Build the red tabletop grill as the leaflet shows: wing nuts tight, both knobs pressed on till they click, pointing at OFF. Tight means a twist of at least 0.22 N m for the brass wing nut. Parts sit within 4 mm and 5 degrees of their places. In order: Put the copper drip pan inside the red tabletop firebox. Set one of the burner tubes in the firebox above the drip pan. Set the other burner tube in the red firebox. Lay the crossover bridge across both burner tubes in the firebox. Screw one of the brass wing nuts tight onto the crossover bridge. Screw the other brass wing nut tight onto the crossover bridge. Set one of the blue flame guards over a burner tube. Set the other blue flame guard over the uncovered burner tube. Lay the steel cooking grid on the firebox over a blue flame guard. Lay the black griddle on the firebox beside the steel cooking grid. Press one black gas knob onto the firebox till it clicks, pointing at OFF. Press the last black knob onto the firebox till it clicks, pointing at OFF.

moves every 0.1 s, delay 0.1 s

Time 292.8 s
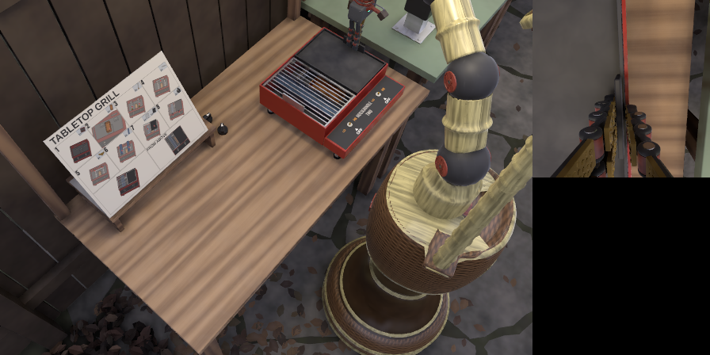C559 R574808574498600497565504576009e600681492

R500498498500500500511
hold
hold
hold
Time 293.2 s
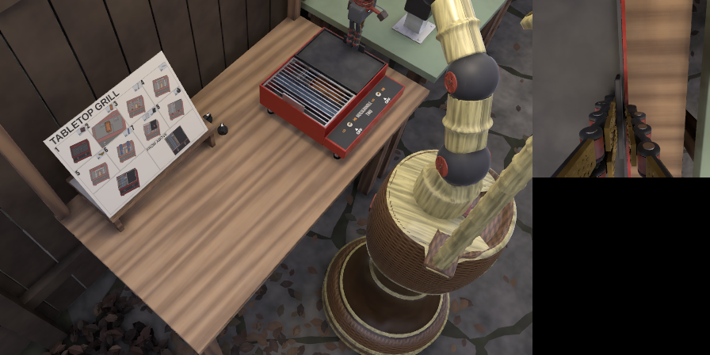C559 R574808574499600498565502576009e600681491

R501499498
hold
R501497499
R501486499501500500500
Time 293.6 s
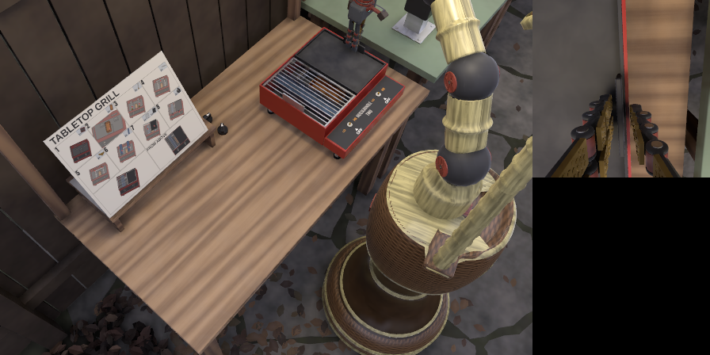C559 R574808574498600497565504576020e600682492

R501474499502500499500
R500467498503500499500
R500469497502500499500
R501481498501500499500
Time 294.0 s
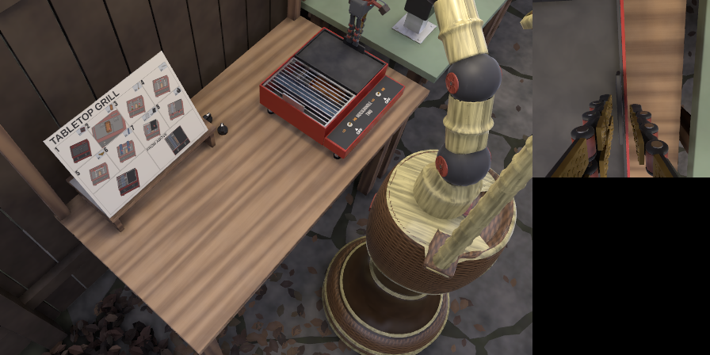C559 R574801575499600499565501576020e601677488

hold
hold
R500499499
hold
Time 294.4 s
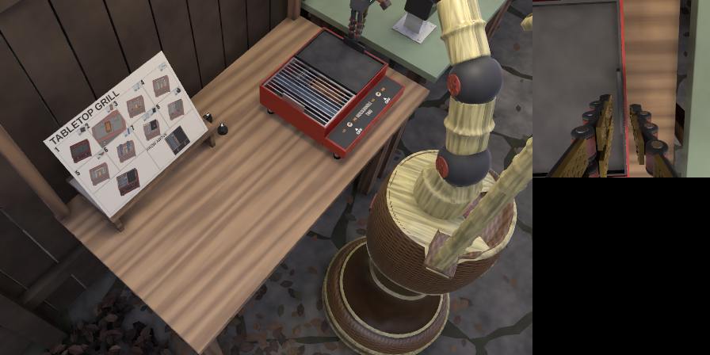C559 R574796575500600500565500576020e601676486

hold
hold
R499498497
R499498497
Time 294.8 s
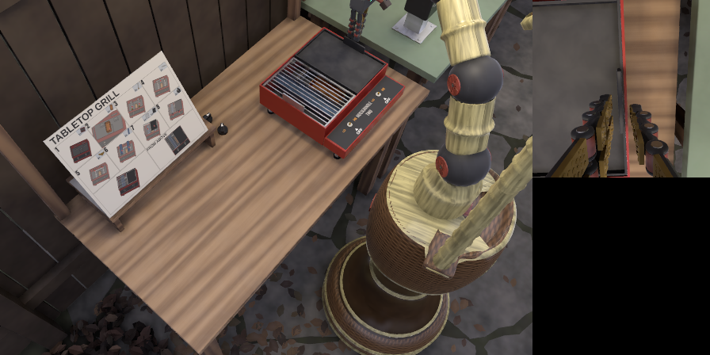C559 R574796574500600500565500576020e601675486

hold
R501497498
hold
hold
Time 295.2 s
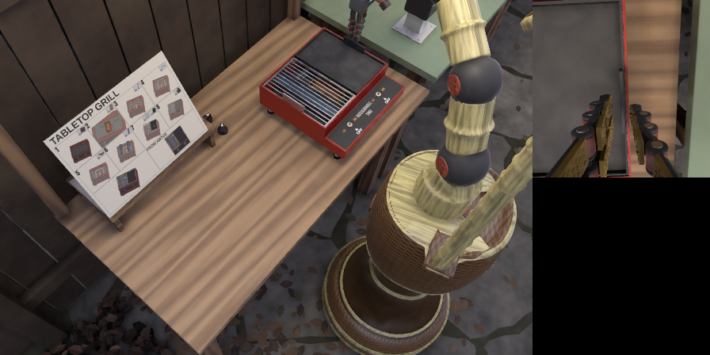C559 R574796574500600500565500576020e601675486

R487498493500496500520
R473498488500491500500
R458498482500486500500
R452498480500483500500
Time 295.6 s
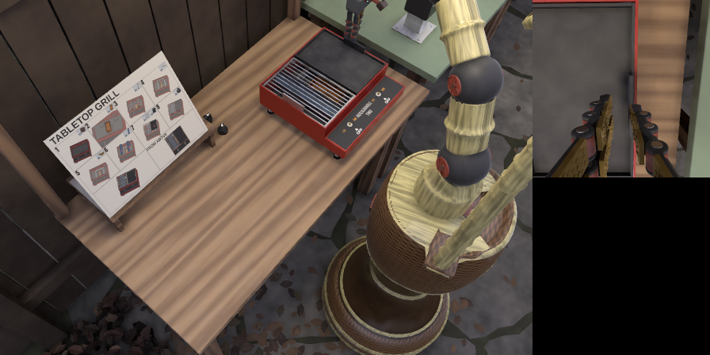C559 R569796572500600500560500580020e599675485

R448498478500482500500
R449498478500482500500
R449498478500482501500
R449498479500482501500
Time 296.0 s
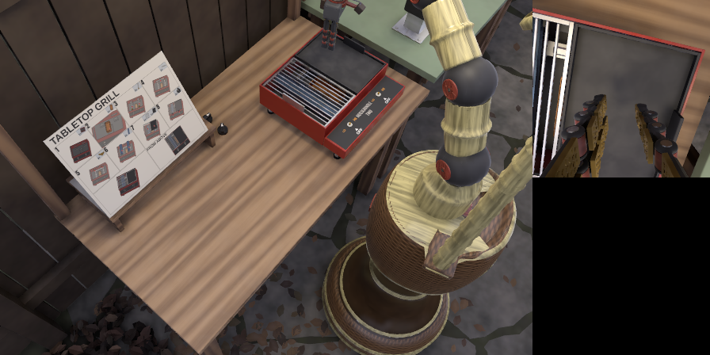C559 R546796563501600500536500593040e587676481

R448498479500482501500
R448499478500482500500
R448498478500482501500
R449498478500482501500
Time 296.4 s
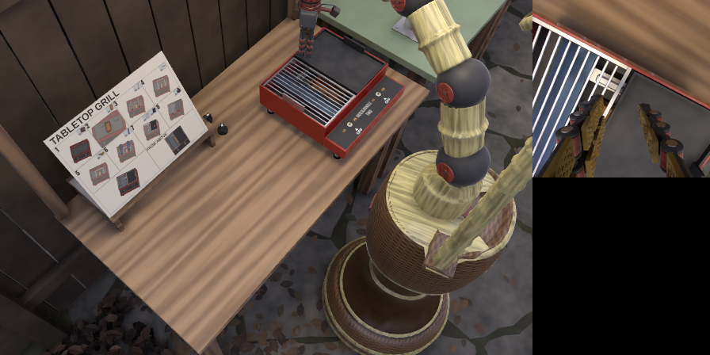C559 R527796556501600500515500599040e580677479

R449498478500482501500
R449499478500482501500
R448501479500482501500
R449503479500482501500
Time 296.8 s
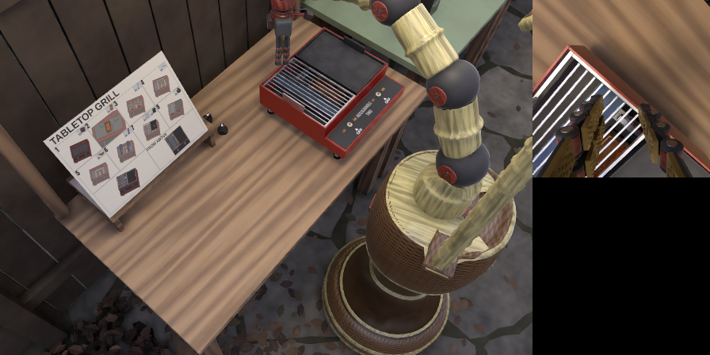C559 R506796547500600500489500599040e569681476

R450508478500482500500
R450511479500482501500
R451515479500481501500
R453519480500481501500
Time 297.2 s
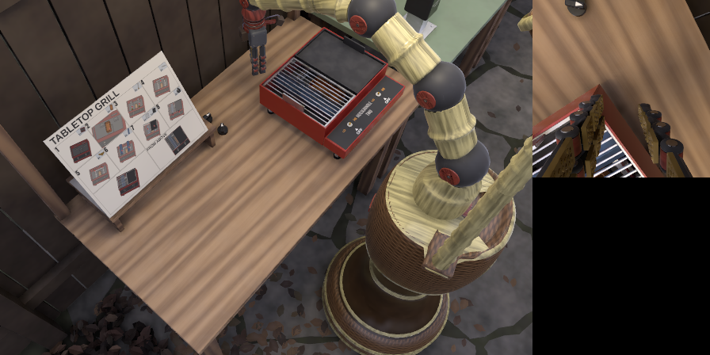C559 R485800539501600500464500593040e557689475

R455523480500482501500
R456525481500482501500
R457528482500482501500
R457529483501482501500
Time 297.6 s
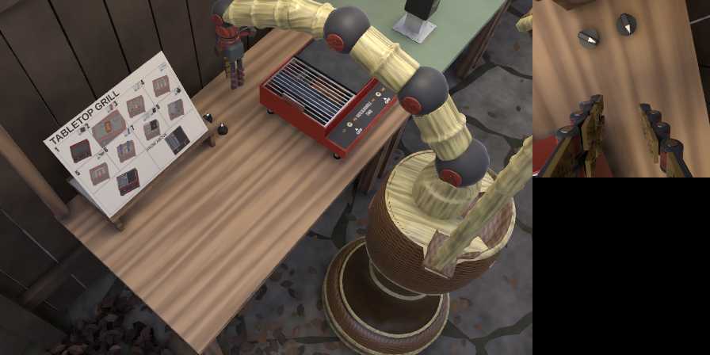C559 R466809531501600500441501581040e545701474

R459530483501482501500
R463530484500484501500
R476530489500490502500
R490527495500495502500
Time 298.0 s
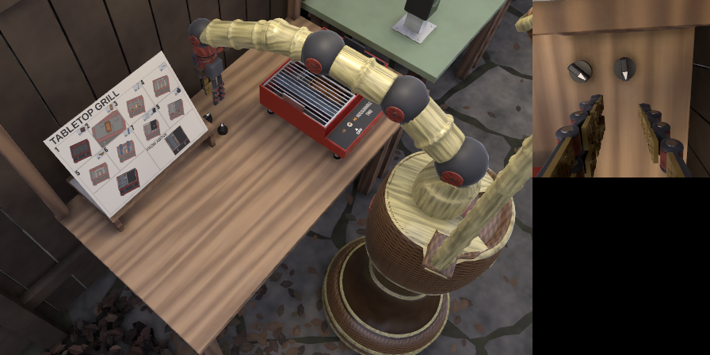C559 R448821525501600500423501564040e533718472

R500516499
R502505501
hold
hold
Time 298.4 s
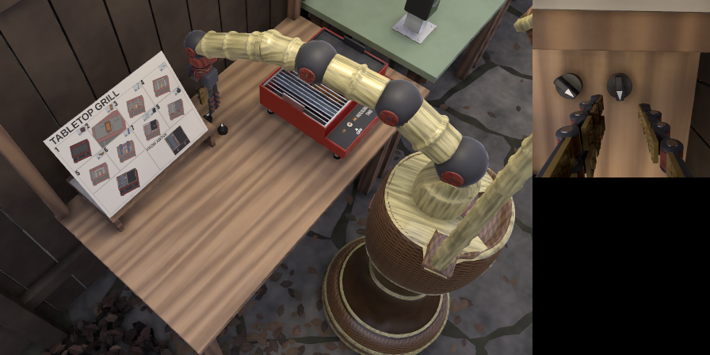C559 R445829523500600500420500560040e531724472

hold
hold
hold
R503498501
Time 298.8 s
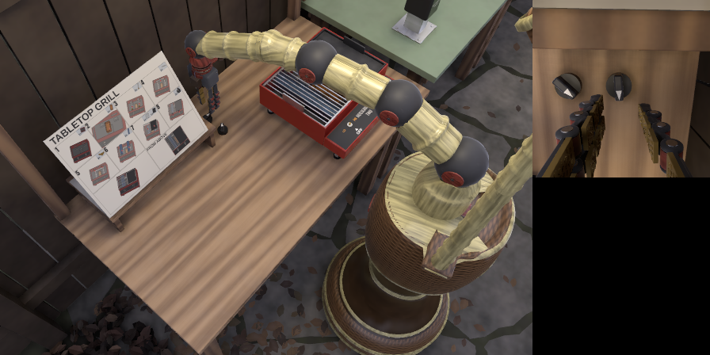C559 R445830523500600500420500560040e531724472

hold
R503499501
hold
hold
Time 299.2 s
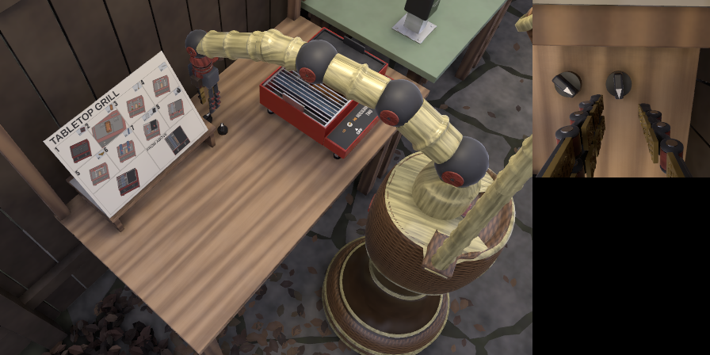C559 R446830524500600500420500560040e531724473

hold
R496504490
R491510482500499500500
R492517484
R497519493
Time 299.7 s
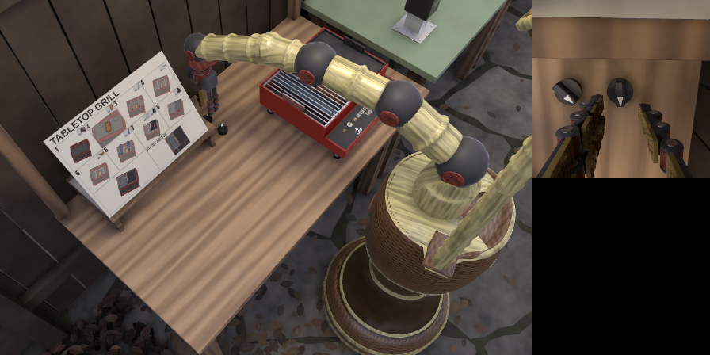C559 R444832521500600500420500560040e530726471

R501520499
R502519500
R502511500
hold
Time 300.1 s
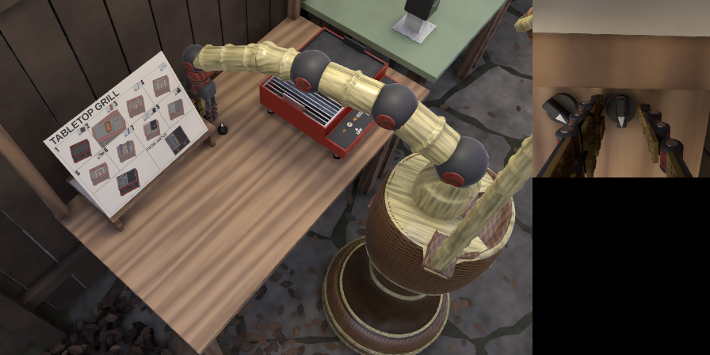C559 R443841519500600500420500559040e528731471

hold
hold
hold
R501499500500500500460
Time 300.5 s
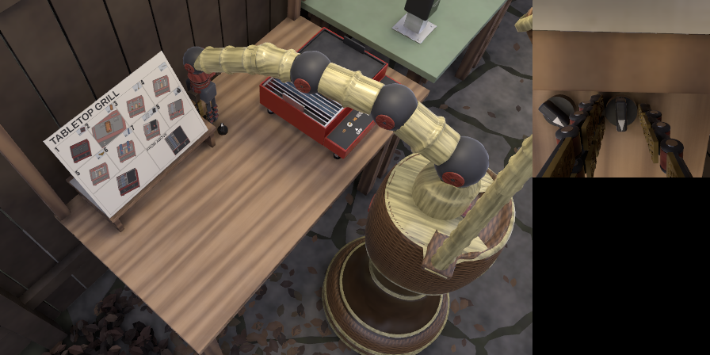C559 R443842519500600500420500559040e528732471

hold
hold
hold
hold
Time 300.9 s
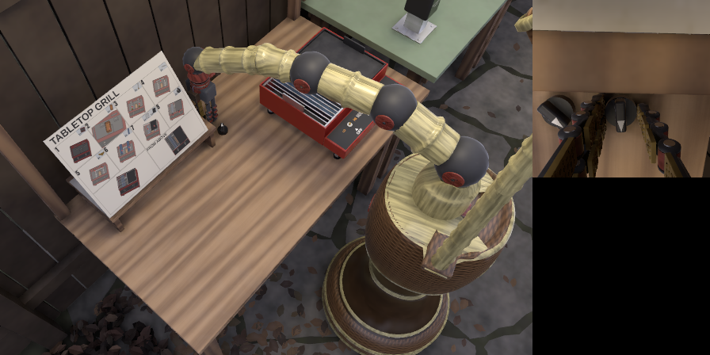C559 R442842519500600500420500559031e528732471

hold
hold
hold
hold
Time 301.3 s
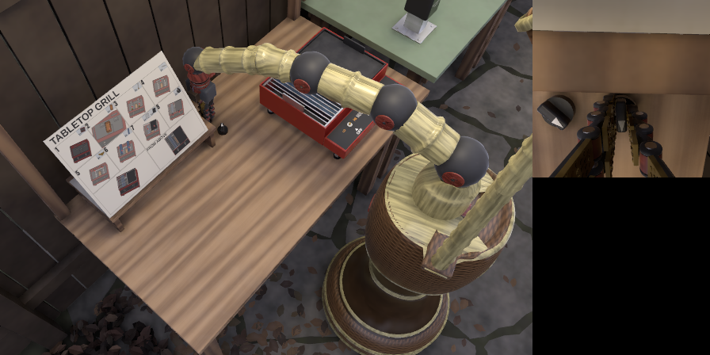C559 R442842519500600500420500559012e528732471

hold
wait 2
R502482500
R503465499
R508450495500502500500
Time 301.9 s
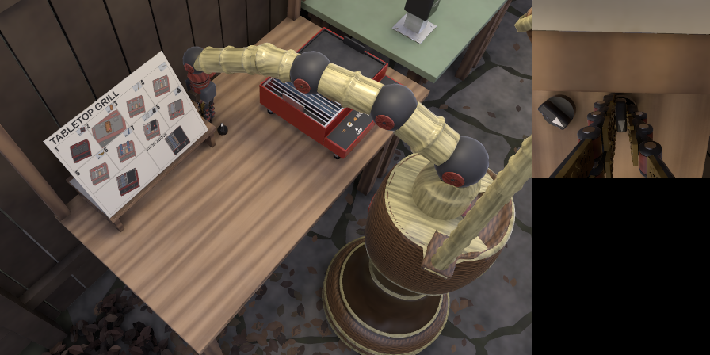C559 R442839519500600500420500559011e529727471

R516452489500505500500
R526460481500511500500
R536470475500516499500
R542476470499518499500
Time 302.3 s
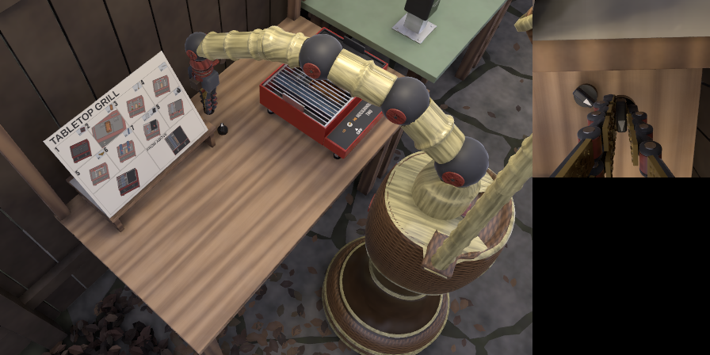C559 R448823515499600501424499565011e534712467

R544477469499519499500
R545478468499519499500
R545478468499519499500
R545479469499519499500
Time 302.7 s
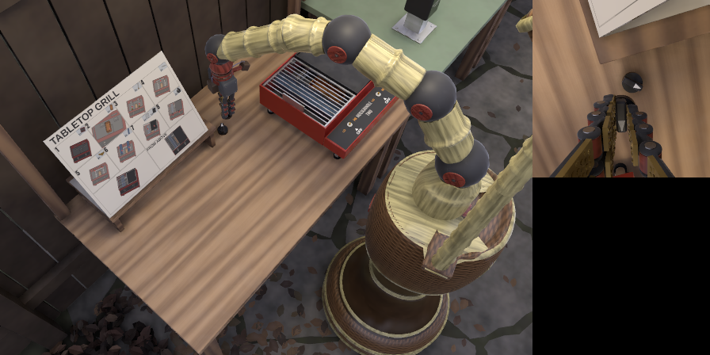C559 R467813501499600501447499584011e549686457

R547479471499520499500
R549481474499520499500
R551481477499520499500
R554484482499521499500
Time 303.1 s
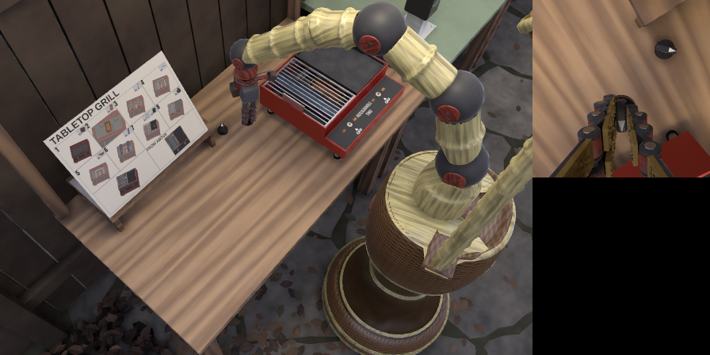C559 R484806491499600501468499595011e560675450

R556485487499522499500
R557488492499522499500
R558489497499521499500
R558492502499521499500
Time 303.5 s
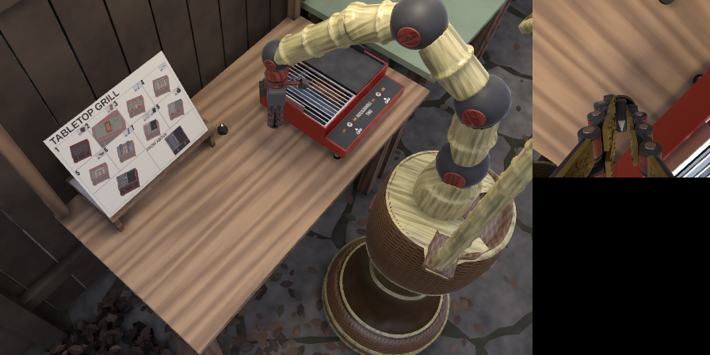C559 R509800485499600500501500600011e580662443

R558494507499521499500
R558497511500520499500
R558498514500519498500
R558498515500519498500
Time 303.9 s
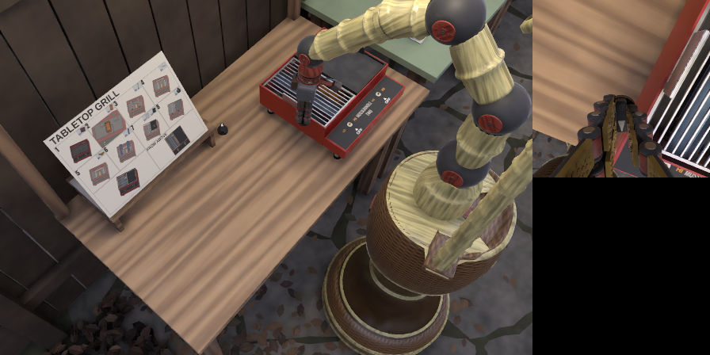C559 R529799487499600500526501597011e591658440

R557498516500520499500
R557499517501520499500
R556500516501519499500
R546509513500515499500
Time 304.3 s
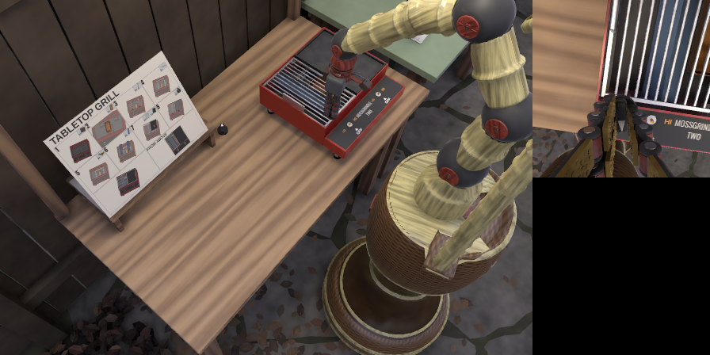C559 R552799493499600500551501586011e602655438

R533520509500511499500
R518529505
R507530503
R501520501501500499500
